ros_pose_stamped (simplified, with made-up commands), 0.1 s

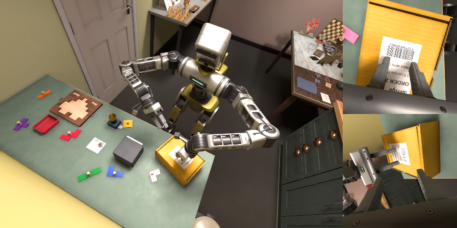R 441 4 185, 14 81 -57, -6 -57 -82, 60. L 465 153 105, -1 -26 -97, -99 15 -3, 36. Base. Camera 799 219 875, -53 -26 -81, -59 80 12
right_pose: {position: {x: 0.4411, y: 0.0037, z: 0.1846}, orientation: {x: -0.884, y: 0.058, z: -0.047, w: 0.461}}
right_gripper: {position: 0.0600}
left_pose: {position: {x: 0.4653, y: 0.1528, z: 0.1051}, orientation: {x: 0.645, y: -0.752, z: 0.097, w: 0.088}}
left_gripper: {position: 0.0356}
base: {forward: 0.0000, left: 0.0000, turn_left: 0.000}

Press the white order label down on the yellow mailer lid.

right_pose: {position: {x: 0.4413, y: 0.0039, z: 0.1841}, orientation: {x: -0.885, y: 0.058, z: -0.047, w: 0.460}}
left_pose: {position: {x: 0.4699, y: 0.1889, z: 0.0988}, orientation: {x: 0.646, y: -0.752, z: 0.097, w: 0.089}}
base: {forward: 0.0000, left: 0.0001, turn_left: 0.000}
